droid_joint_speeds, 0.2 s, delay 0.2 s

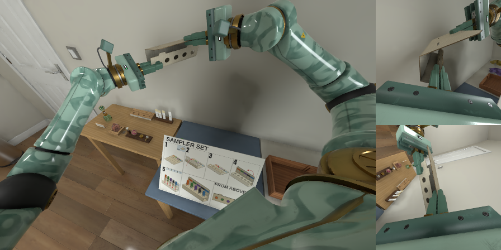R joints 69 73 -38 125 -122 52 -77, 505 -253 609, 84 49 -21, 18 11 98, 1. L joints 67 -1 -42 67 120 -53 116, 559 -162 536, 11 -99 4, -91 -12 -40, 1. Torso joints 437. Base. Head -28 45. Camera 108 -38 697, 62 -33 -71, -47 -88 0

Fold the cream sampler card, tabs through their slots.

[-0.12, 0.05, 0.03, -0.01, -0.02, -0.24, 0.04, 1.00, 0.08, -0.04, -0.02, -0.10, 0.05, 0.00, 0.19, 1.00, 0.000, 0.000, 0.000, 0.00, 0.00, 0.00]
